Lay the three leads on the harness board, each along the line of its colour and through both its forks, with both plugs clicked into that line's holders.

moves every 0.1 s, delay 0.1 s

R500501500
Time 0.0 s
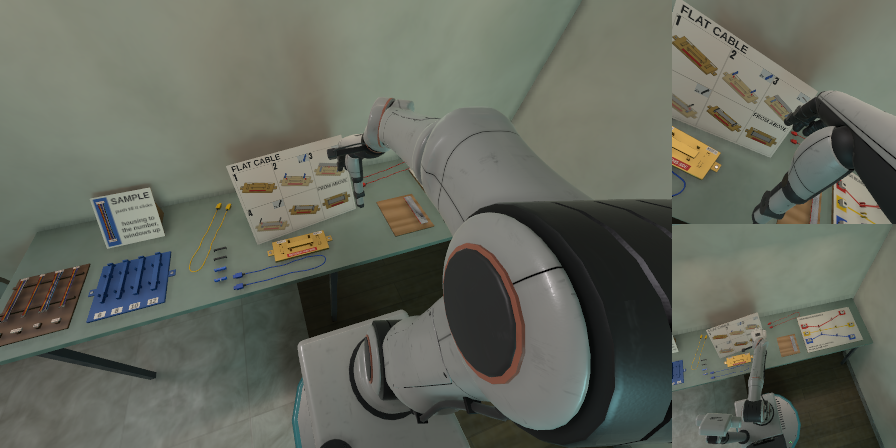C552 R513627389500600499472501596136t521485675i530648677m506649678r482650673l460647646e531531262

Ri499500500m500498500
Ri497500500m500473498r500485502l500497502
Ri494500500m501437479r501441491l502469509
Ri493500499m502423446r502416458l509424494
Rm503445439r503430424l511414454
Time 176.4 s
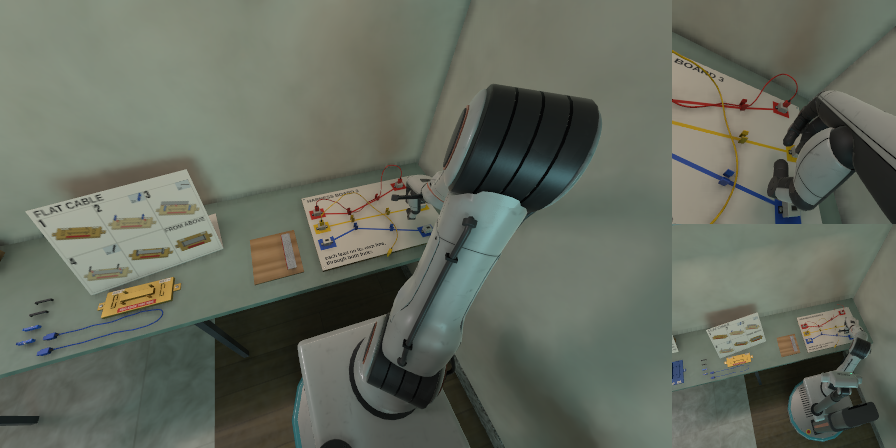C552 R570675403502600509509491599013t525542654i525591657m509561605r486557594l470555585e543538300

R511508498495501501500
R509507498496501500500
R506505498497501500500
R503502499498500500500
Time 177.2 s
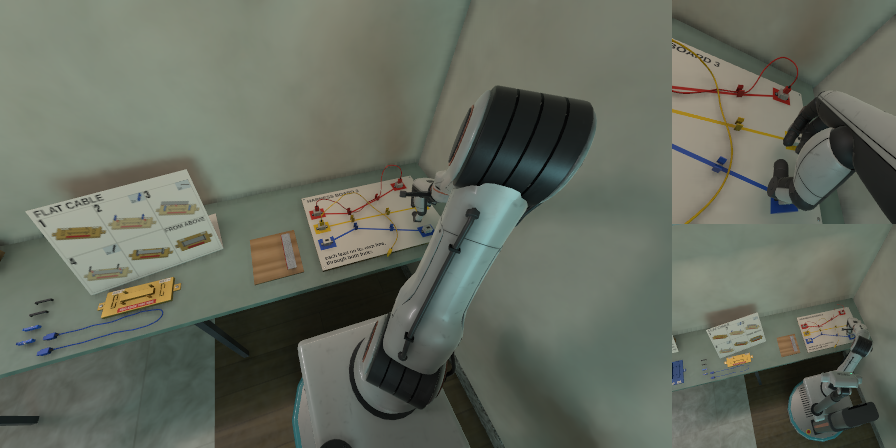C552 R575678401500600500510500599013t525542654i525591657m509561605r486557594l470555585e546540303

R478506512501516502500t500503499i500496498m500500498r500500498l500500498
R474507513500519502500t500501500i500499499m500501500r500500499l500500499
R474506513500519502500t500503499i500497499m500500498r500500498l500500499
R474506514501518501500t500505498i501495498m500500496r500500496l501501496
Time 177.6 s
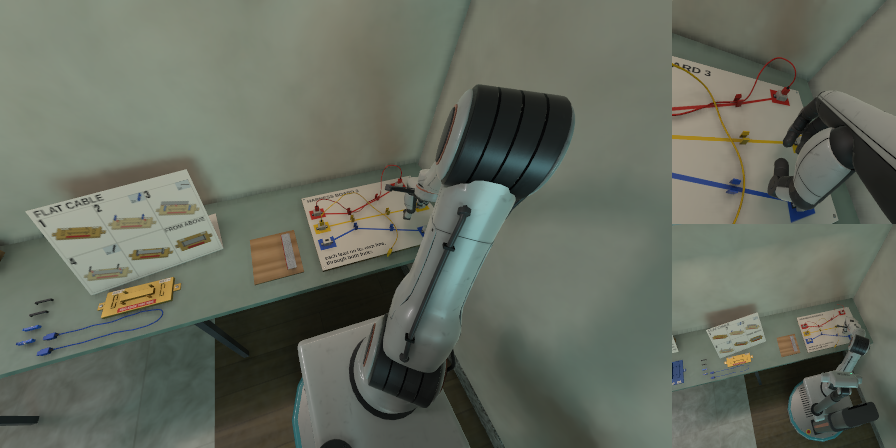C552 R567680405497600501530500596010t525544654i525589656m509561604r486557593l470556584e542540306

R470507517501521501500t500506498i501493498
R464508521502527502500t500497501i500502501m500500503r500500502l500500502
R460510521502530502500t500496502m500500503r500500503l500499504
R459510521502531502500i499504502m500500503r500500503l500500503
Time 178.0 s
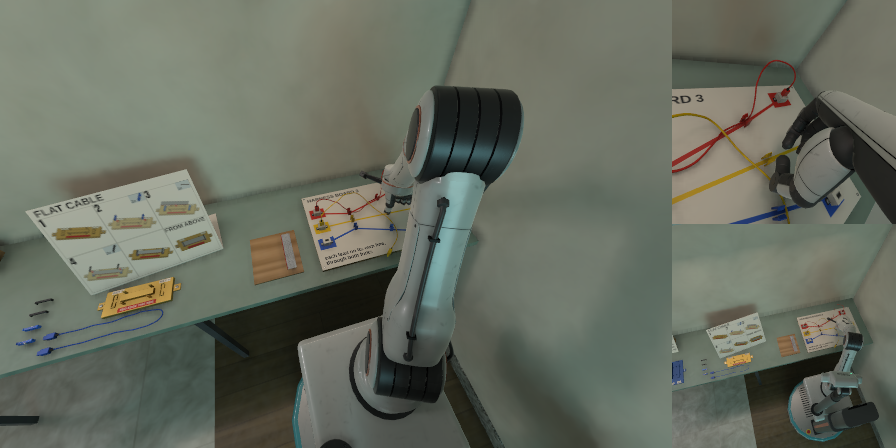C552 R554683413495600503560500580003t525548653i526585654m509561601r486557590l470556581e535543312

R464509517502527502500m500501502r500500502l500500501
R473507513502521501500
R486504507501512501500
R495502503
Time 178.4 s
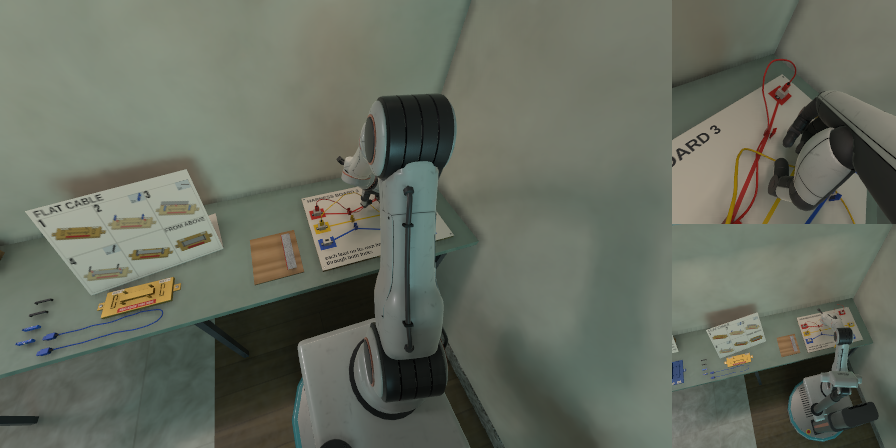C552 R539686421496600509587500549010t525544654i525589656m509562605r486557594l469556584e524550323

R500501500500500500500
hold
hold
R501505500
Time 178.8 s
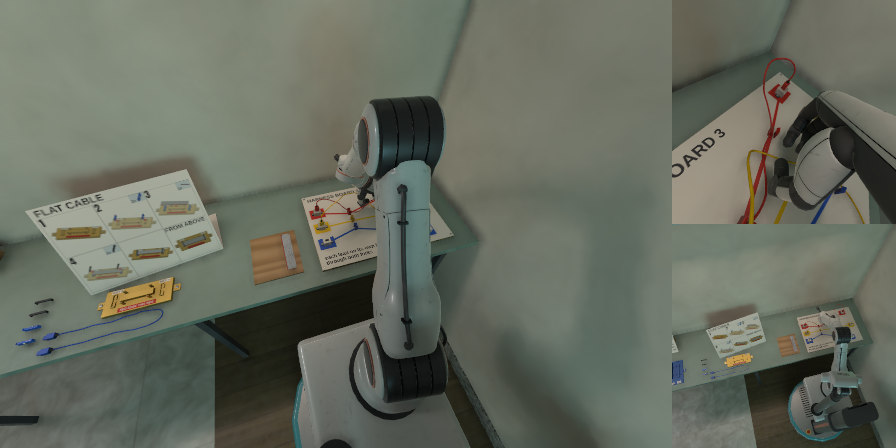C552 R538686422496600509589500545010t525544654i525589657m509562605r486557594l469556584e523551324

R502513500
R502517500
R503516501501500500500
R502513500
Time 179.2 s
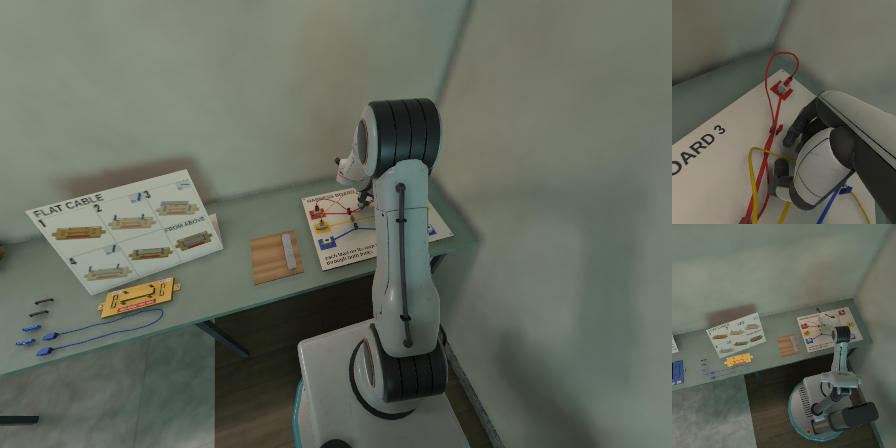C552 R538691422496600509589500546010t525544654i525589657m509562605r486557594l469556584e523553326

R501510500500500500500
R500506500
hold
R500501499
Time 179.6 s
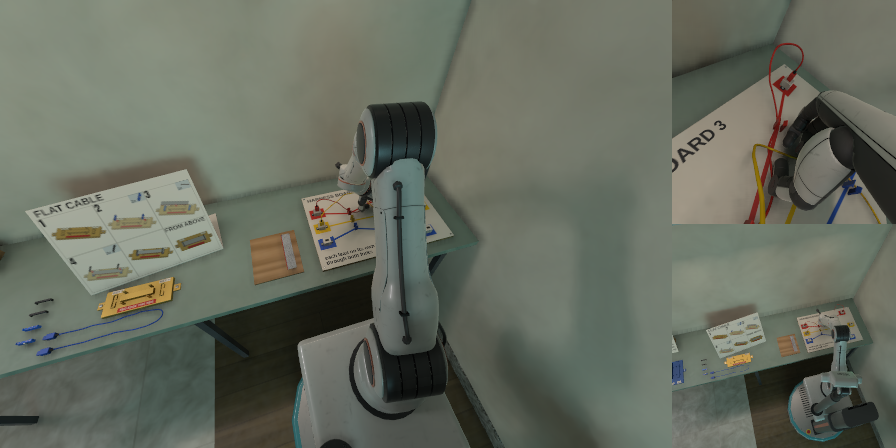C552 R539695422496600509589500546010t525544654i525589656m509562605r486557594l469556584e523555329

hold
Rt500501500
Rt500505500i501495500
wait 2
Rt500502500i500495500
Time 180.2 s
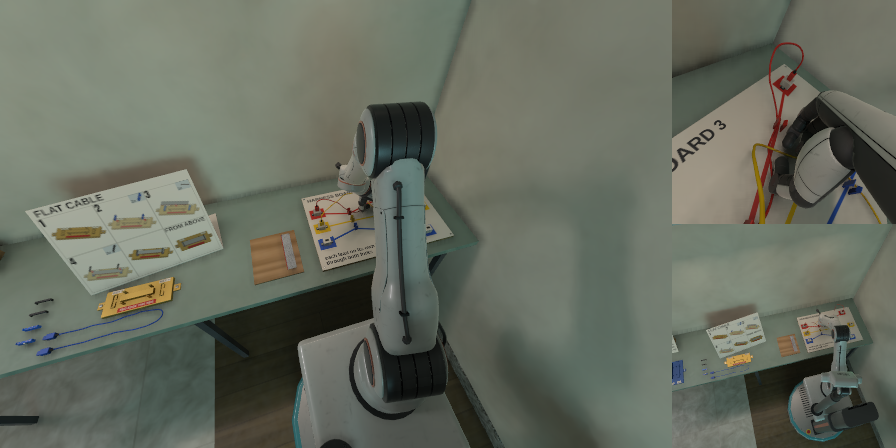C552 R539695422496599509589500546004t525548654i526586656m509562606r486557594l469556584e523555329

Rt500502500
Ri500495500
Rt500503500i501495500
Rt500504500
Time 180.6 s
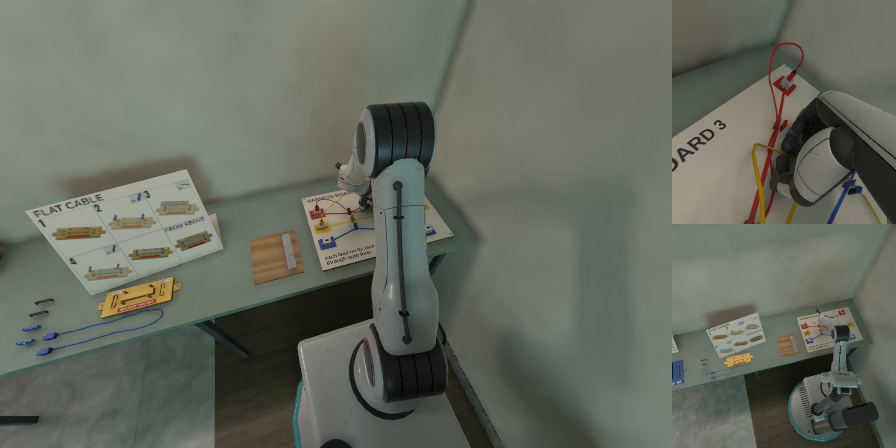C552 R539695422496599509589500546000t525550654i526581656m509562606r486557594l469556584e523555329

Ri501495500
Rt499504500i500495500
Rt500504500
Rt500504500i500496499
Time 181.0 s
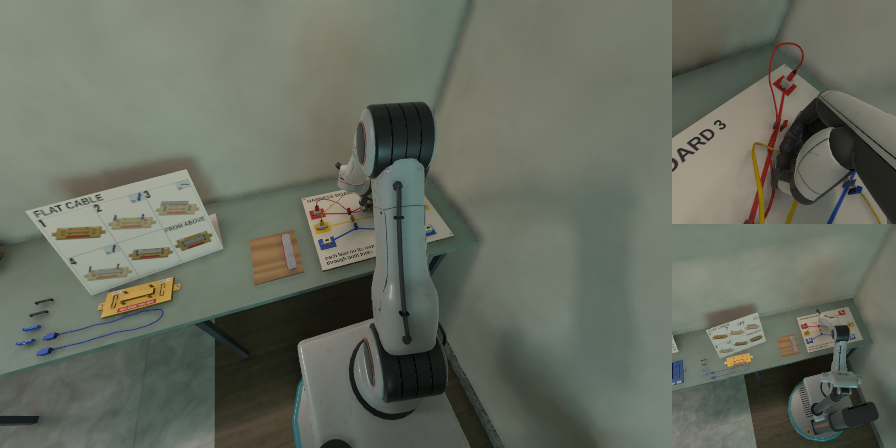C552 R539695422496599509589500546000t524555654i527574657m509562606r486557594l469556584e523555329

Rt500504500i501496499
Rt500505500
Rt500501499i500499499
Rt500504497i500496497m499500498r500501498l501500499
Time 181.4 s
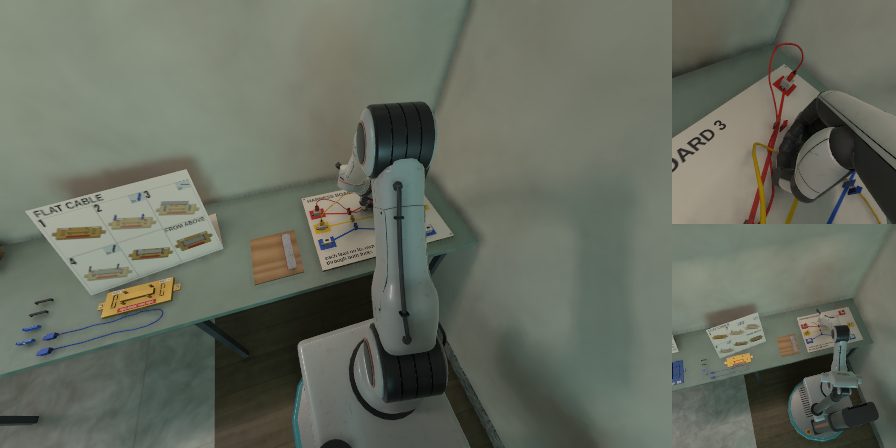C552 R539695422496599509589500546000t524557656i527574658m509562606r486557594l469556584e523555329

Rt501507496i501493496m500499495r500500496l501501496
Rt501508496i502491495r500500496
Rm500500495r500500496l501501496
Rm500500495r500500496l501501497
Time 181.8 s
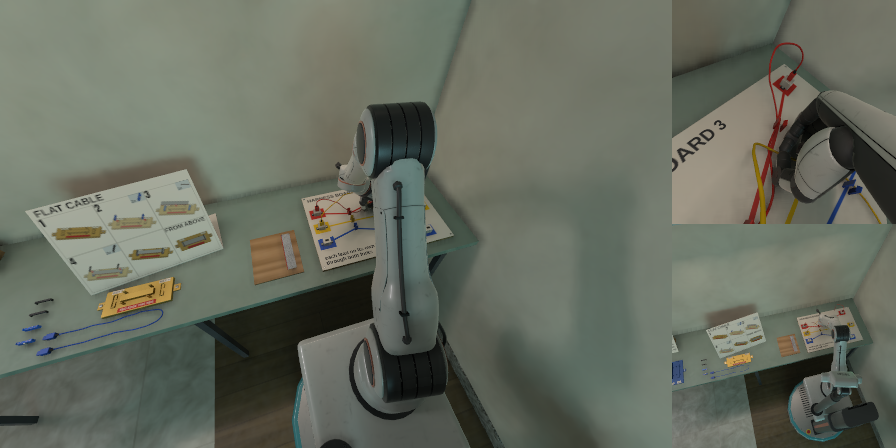C552 R539695422496599509589500546000t524557655i527574657m509562602r486557591l470556581e523555329

R500501500r500500496l501501497
Rm500500496r500501496l500501497
Rm500500496r499501496l500500497
R500499500m500500496r499501496l500501497
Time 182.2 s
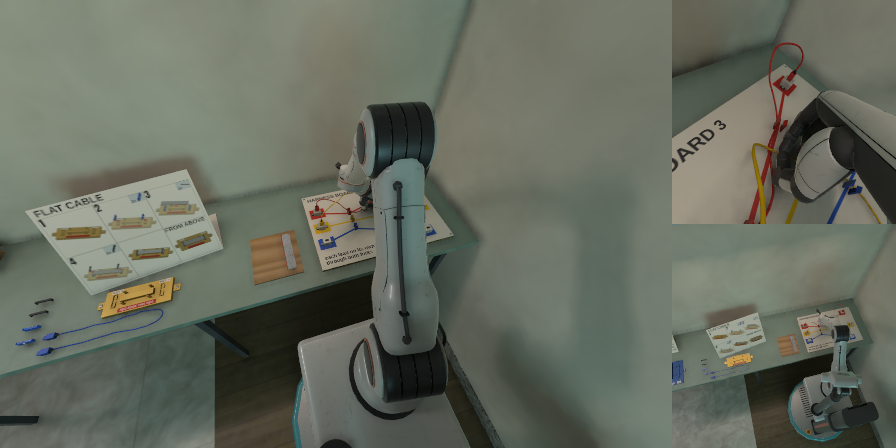C552 R539695422496600509589500546000t525557655i527574657m509562596r487557585l470558577e523555329

R500496500m500500496r499501496l500501497
R500492499501500500500m500501496l500501497
R501489499502500501500r500502498
R502486498501494501500t501507497i501493496m500502498
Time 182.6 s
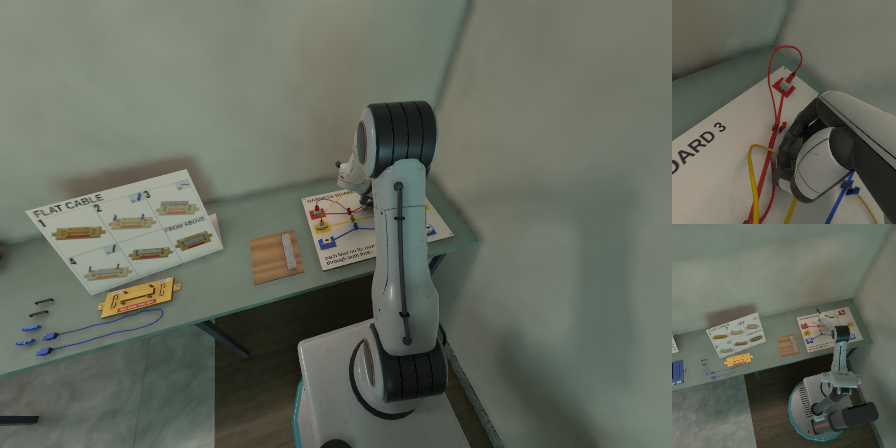C552 R539693422496599510589499546000t525557655i527574657m509562591r486558581l469559573e523554327

R504484498500484500500t500505498i500495498r500502499
R506483497500477499500m500501501
R508484495500474499500i501495497m500500501
R509484494500474498500t501506497i501494496
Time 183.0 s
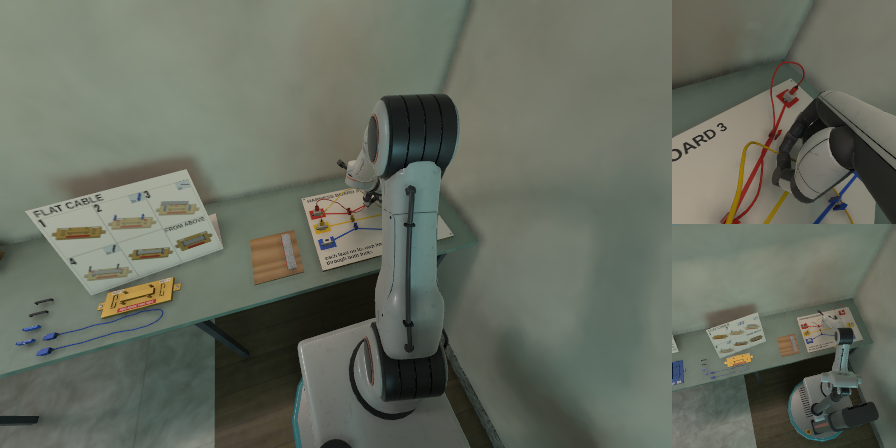C552 R540686421494599509577499563000t524556655i526574657m509564589r486560580l469559572e527548321

R510485493500475498500t501507497r499501499
R511486493500475498500t501508496i502493496m500500499
R512488492500476498500i502492495
R513489492500477497500t501508496
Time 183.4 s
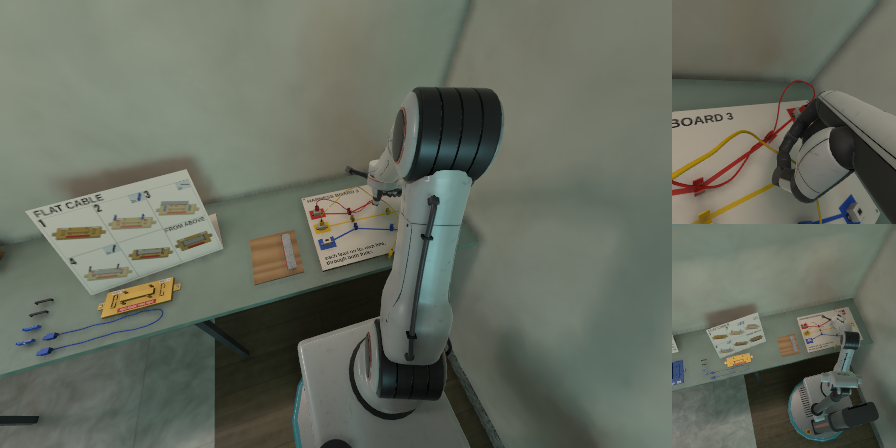C552 R544679419494600506547497588000t524557655i527574657m509564590r485561580l469559572e533542312

R515491492501477497500
R516495492501476497500
R517497492500476496500
R518499493500476496500
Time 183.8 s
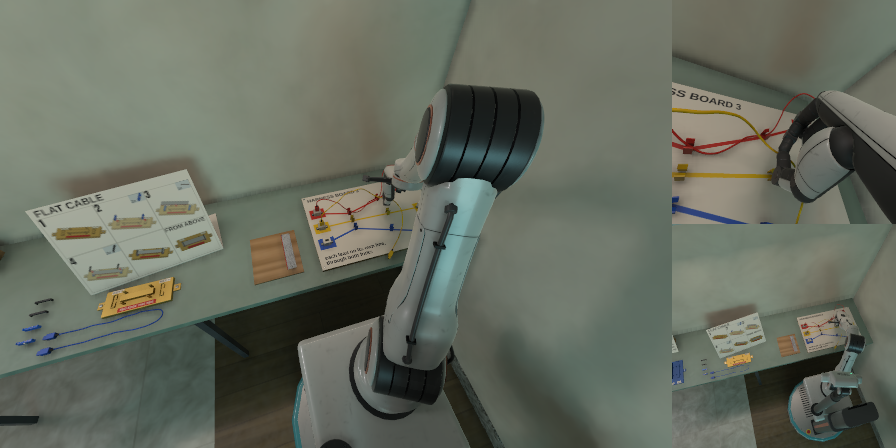C552 R550675415497600505512495599000t525557655i527574657m509564589r485561579l469559572e538540307

R518501493500476496500
R518505495500482497500
R517508497499489499500
R514512500499495500500
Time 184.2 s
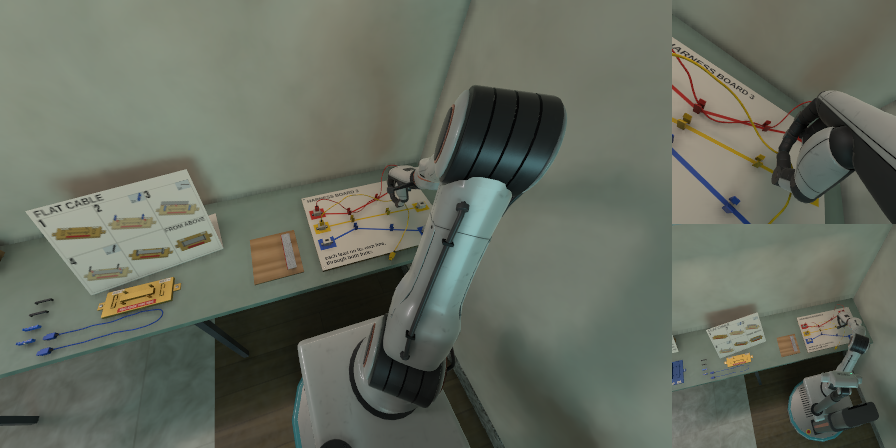C552 R558675413502600505478496597000t525557655i527574657m509564589r485561579l469559572e544541308

R510515503499499501500
R507517505498501501500
R506518506498502501500t500507497i500493496
R504516505t500506497
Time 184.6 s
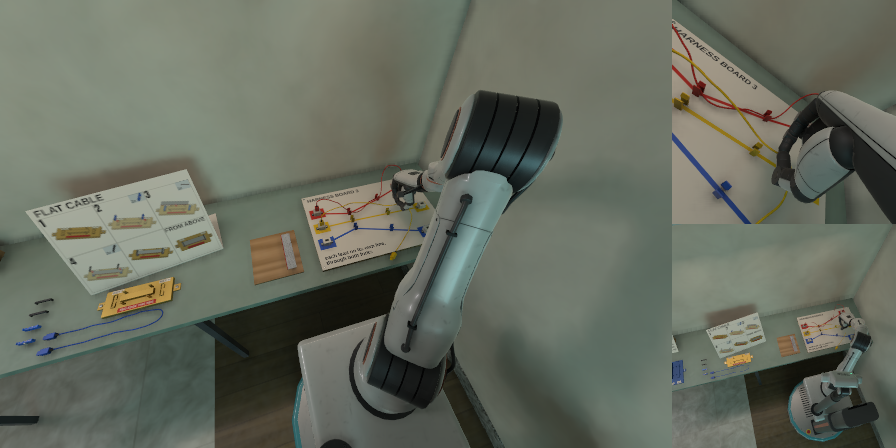C552 R563681414501600503473498596000t525557655i527574657m509564589r485561579l469559572e548545313

R502514502499500500500i501494497
R500510501499500500500t501504498i501496498m500500501r500500501
R500507501m500500502l501500501
R500505501500500500500m500499503r500500502l501499502
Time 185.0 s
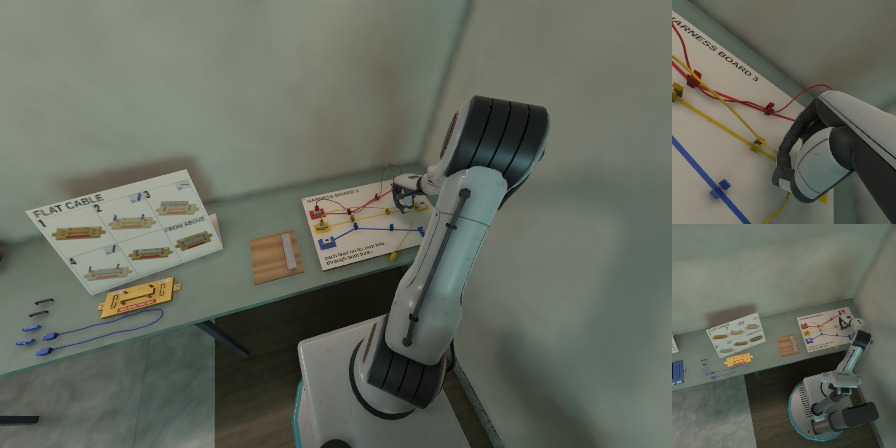C552 R564687415500600500474500597000t525557655i527574657m509564589r485560580l469559572e550549318

Rt500504498
hold
hold
R501500500m500500501
R505501502
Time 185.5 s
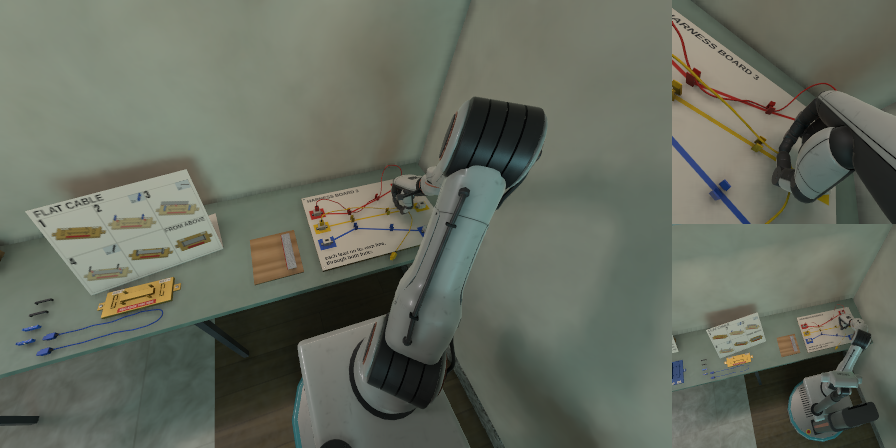C552 R564688415500600500474500597000t525557655i527574657m509563592r486560582l469558574e551549319

R508501504
R506501503
hold
hold
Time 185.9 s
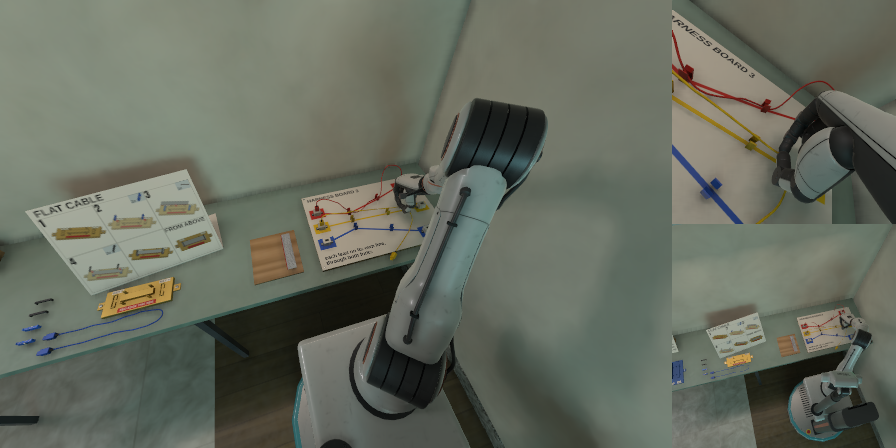C552 R566688417500600500474500597000t525557655i527574657m509563592r486560582l469558574e552550319

hold
R500503500
R500505501
R499509501
R499512500
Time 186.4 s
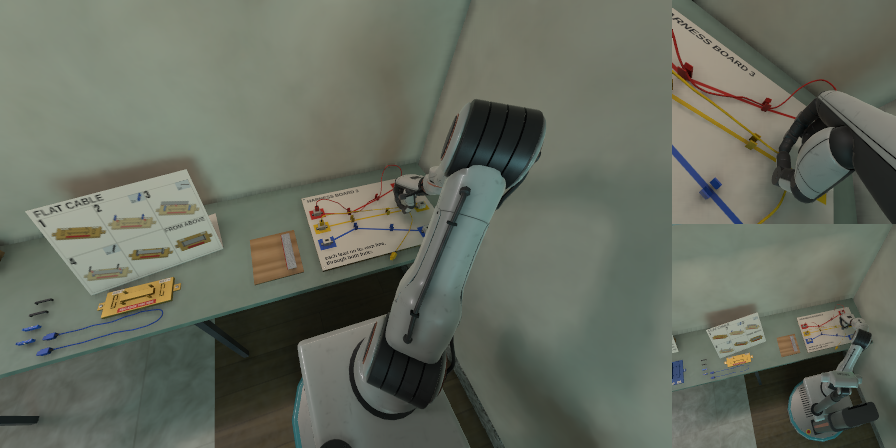C552 R567689417500600500474500597000t525557655i527574657m509563592r486560582l469558574e552551320

R499512499
R499510499500500500500
R499507499
R498505499
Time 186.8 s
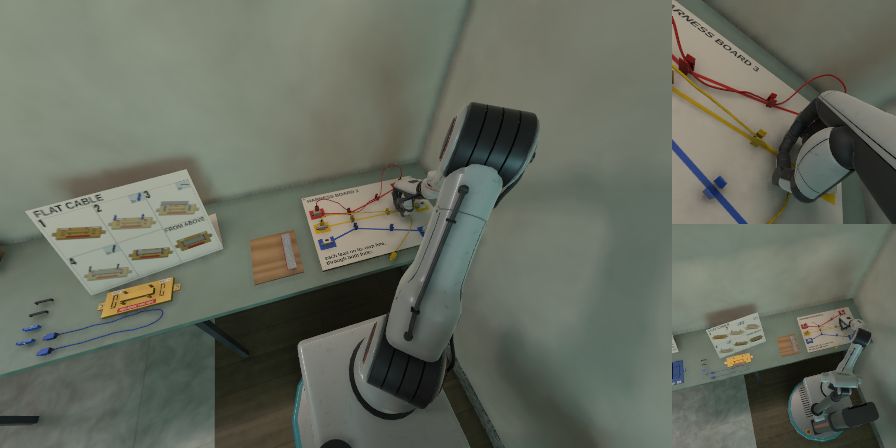C552 R566694417500600500474500597000t525557655i527574657m509563592r486560582l469558574e553553323

R493503497
R488502496
R486501495
R486501494
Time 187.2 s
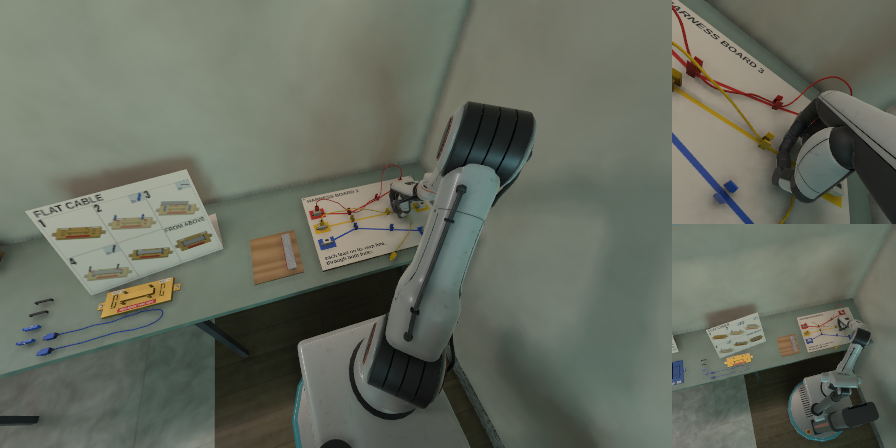C552 R562695416500600500474500597000t525557655i527574657m509563592r486560582l469558574e552553323

R491501496
hold
R500501500
hold
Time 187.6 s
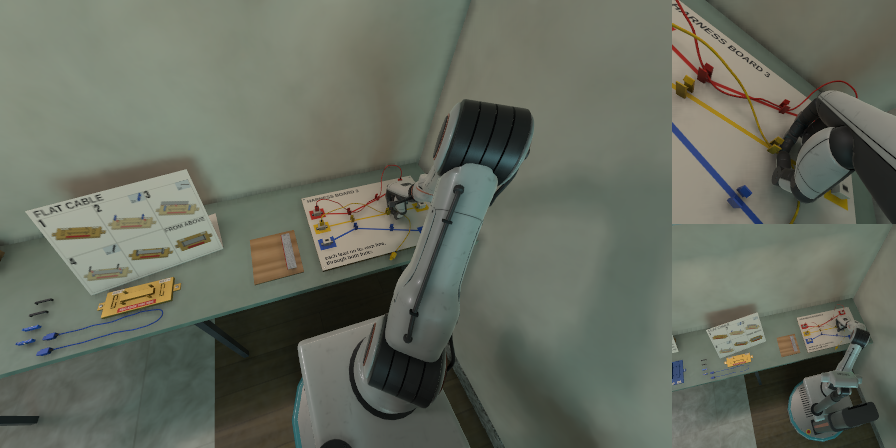C552 R559695415500600500474500597000t525557655i527574657m509563592r486560582l469558574e550551322

hold
hold
hold
hold
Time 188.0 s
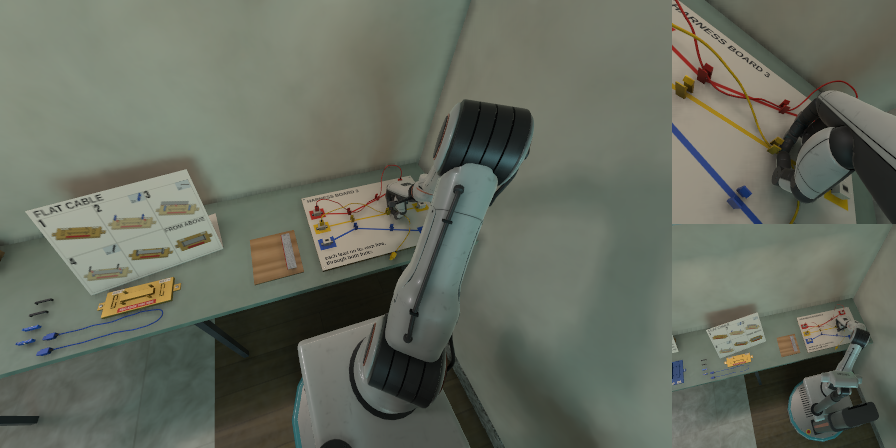C552 R559695415500600500474500597000t525557655i527574657m509563592r486560582l469558574e550552322

hold
hold
hold
R501500500r500499501l500500501
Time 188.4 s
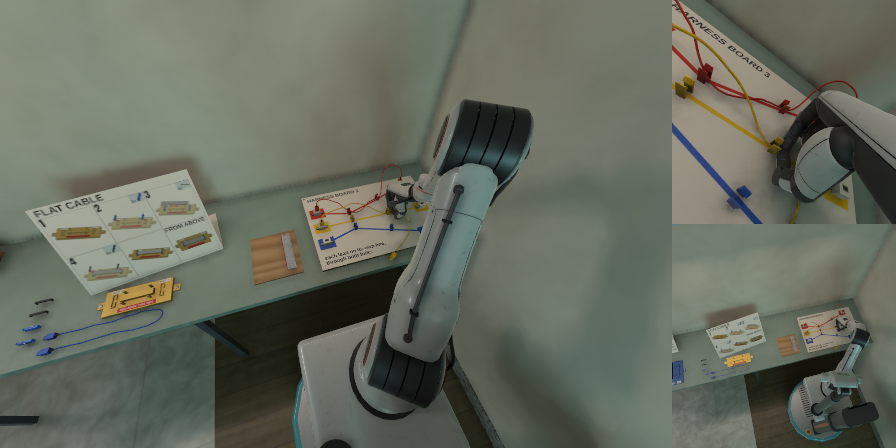C552 R559695415500600500474500597000t525557655i527574657m509563592r486560582l469558574e550552322

R503500500t500501498i500500498m500500503r500499502l501499502
R503500500t500493499i499509499r500499503l502497504
R502500500t500488500i498515500m499499510r500498509l501498508
R501497500t500488501
